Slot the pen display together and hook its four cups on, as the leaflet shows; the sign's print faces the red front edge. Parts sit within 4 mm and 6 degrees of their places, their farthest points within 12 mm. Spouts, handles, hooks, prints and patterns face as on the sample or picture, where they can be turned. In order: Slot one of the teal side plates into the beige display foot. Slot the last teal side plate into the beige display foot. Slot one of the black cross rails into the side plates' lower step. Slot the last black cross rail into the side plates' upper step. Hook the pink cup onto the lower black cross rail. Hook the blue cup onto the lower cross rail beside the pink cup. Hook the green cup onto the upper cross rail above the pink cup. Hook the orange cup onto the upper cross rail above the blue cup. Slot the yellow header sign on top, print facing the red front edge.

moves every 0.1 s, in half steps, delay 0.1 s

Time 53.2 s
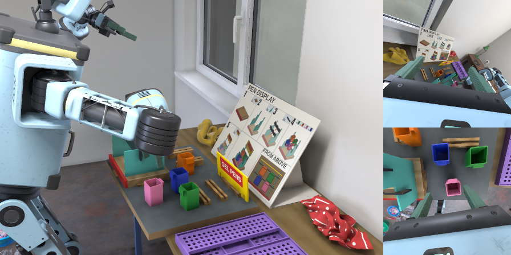C522 R471663562518598512554500416076e479602480 L442577672587531463477459412110e341611716

R501532491
R502518499
R500508500
R500502500
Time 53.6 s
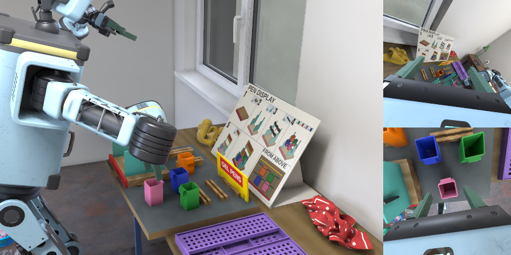C522 R471669559518598511550500413076e478604479 L442577672588531463477459412110e341611716

hold
hold
R499518498
R499536498
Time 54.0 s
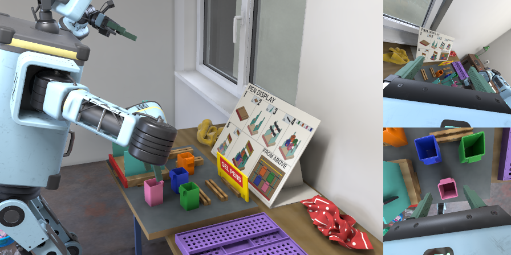C522 R471671559518598511550500413076e478604479 L442577672588531463477459412110e341611716

R497546499
R497544499
R499538498
R500528500
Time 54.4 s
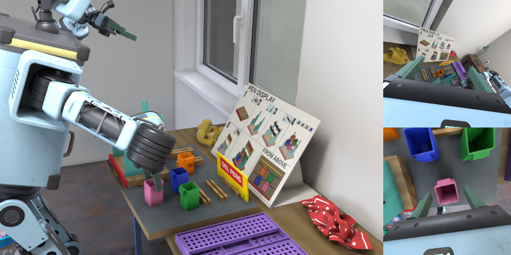C522 R471680559518598511550500413076e477609480 L442577672588531463477459412110e341611716

R500516500
hold
hold
R500500500499500498468
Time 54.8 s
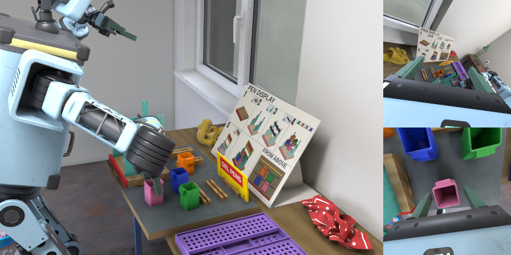C522 R471682559518598511550500413076e477610480 L442577672588531463477459412110e341611716

hold
hold
hold
hold
